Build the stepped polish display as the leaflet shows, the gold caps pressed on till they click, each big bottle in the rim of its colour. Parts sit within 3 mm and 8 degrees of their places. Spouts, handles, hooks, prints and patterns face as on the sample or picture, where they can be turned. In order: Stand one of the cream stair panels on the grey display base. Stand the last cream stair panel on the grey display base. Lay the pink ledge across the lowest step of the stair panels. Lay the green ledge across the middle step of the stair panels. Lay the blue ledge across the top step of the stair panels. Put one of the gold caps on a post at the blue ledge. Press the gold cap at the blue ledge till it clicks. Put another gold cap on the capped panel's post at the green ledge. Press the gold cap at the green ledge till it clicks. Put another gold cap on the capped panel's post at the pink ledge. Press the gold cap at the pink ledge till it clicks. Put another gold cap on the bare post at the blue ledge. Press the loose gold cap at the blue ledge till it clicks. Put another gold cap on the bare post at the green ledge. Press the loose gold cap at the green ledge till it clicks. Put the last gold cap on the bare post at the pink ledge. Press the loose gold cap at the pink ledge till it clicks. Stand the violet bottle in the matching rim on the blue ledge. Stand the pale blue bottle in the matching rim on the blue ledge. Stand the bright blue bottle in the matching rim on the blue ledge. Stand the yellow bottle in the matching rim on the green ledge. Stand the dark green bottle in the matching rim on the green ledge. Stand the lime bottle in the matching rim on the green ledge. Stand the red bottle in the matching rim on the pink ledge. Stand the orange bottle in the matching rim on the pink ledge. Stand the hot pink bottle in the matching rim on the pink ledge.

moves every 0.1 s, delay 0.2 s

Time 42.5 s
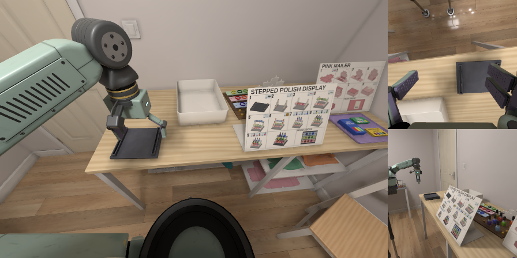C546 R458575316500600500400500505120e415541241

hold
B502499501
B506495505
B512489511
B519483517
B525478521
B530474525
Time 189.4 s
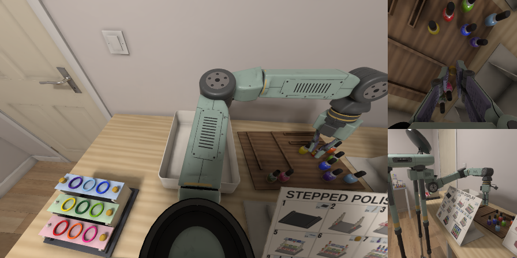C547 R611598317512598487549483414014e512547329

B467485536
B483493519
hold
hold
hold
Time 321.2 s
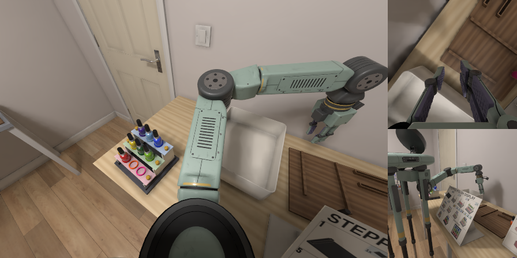C546 R619594333523597503513500401031e515547332

hold
hold
hold
R500500500 B501501496
B504504487
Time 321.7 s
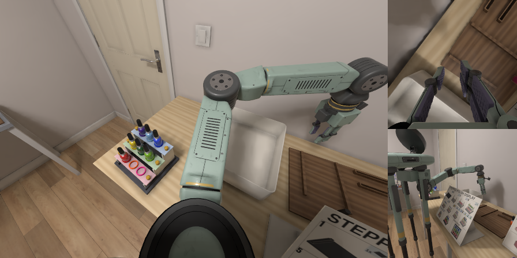C546 R620595333523597503513500401031e516548331

B508508473
B513512459
B517516446
B519518437
B521519431
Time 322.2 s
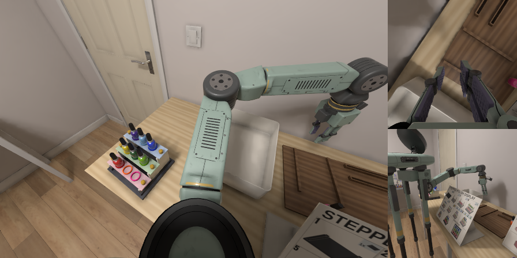C546 R620595333523597503513500401031e518548332

B522520428
B522520428
B521520431
B519518438
B515514449
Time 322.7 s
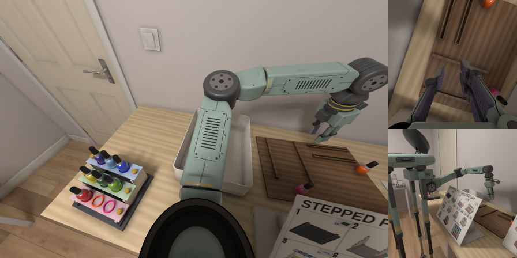C547 R620595333523597503513500401031e516547331

B512511460
B508507474
B504503488
hold
hold
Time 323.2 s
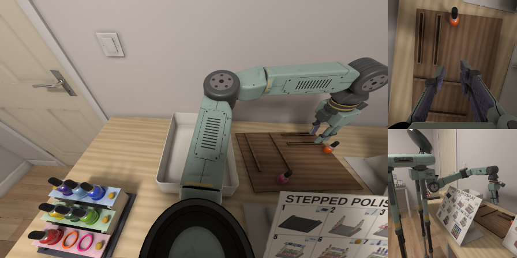C547 R620595333523597503513500401031e516547331

hold
hold
R506500501
R514499502
R527499503
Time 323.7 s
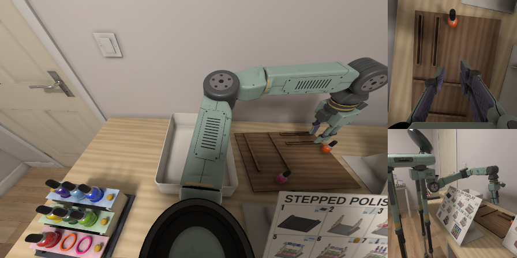C547 R620595333523597503513500401031e517548331

R538498505500499500500
R547499506500498499500
R549502506501497499500
R547507506501497499500
R544513506
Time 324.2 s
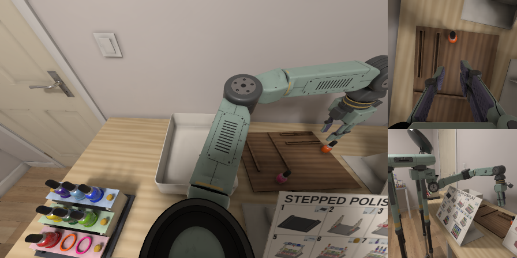C546 R638594336523597503515499401031e537550325

R532519505
R520522503
R508518502
R503512501
R501506500
